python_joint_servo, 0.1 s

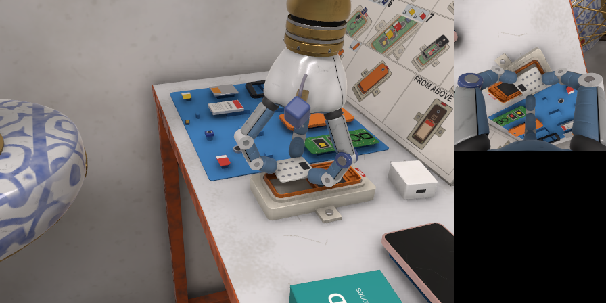R joints 19 29 -2 108 0 46 -135, 457 -148 39, -7 1 -100, -41 91 4, 44, tips 0 -31 133, 25 14 132, -26 15 133. Torso joints 451. Camera 228 -538 337, 30 80 -52, 93 -36 -1
arm.servo_j([0.324, 0.514, -0.031, 1.890, 0.004, 0.810, -2.353])
arm.gripper.move(0.044)
arm.move_thumb(0.000, -0.031, 0.133)
arm.move_index(0.025, 0.014, 0.132)
arm.move_middle(-0.026, 0.015, 0.133)
torso.move(0.451)

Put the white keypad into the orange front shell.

arm.servo_j([0.324, 0.518, -0.031, 1.891, 0.004, 0.805, -2.352])
arm.gripper.move(0.042)
arm.move_thumb(0.000, -0.030, 0.132)
arm.move_index(0.024, 0.014, 0.132)
arm.move_middle(-0.025, 0.014, 0.132)
